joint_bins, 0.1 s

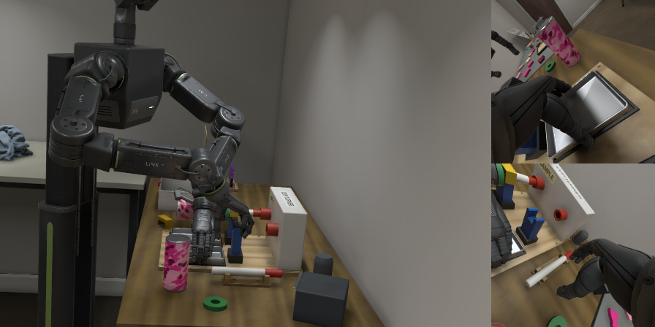R joints 30 64 -43 100 77 -49 -18, 503 -302 140, 0 0 -100, 76 64 0, 55, tips 13 6 105, 20 73 106, 5 74 105, -8 34 55, -18 33 50. L joints 63 -1 -111 79 46 -33 34, 379 -185 29, -4 -1 -100, -34 94 1, 81, tips 12 13 102, 18 -93 103, 3 -91 105, -11 -91 101, -24 -84 88. Torso joints 841. Base. Camera 844 -1643 624, -23 95 -22, 96 25 9

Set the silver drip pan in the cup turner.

128 128 128 128 128 128 128 136 128 131 128 128 128 128 128 128 128 128 128 127 128 128 128 128 128 128 128 128 128 128 255 128 131 126 128 126 126 128 125 126 128 125 126 128 124 125 128 128 128 128
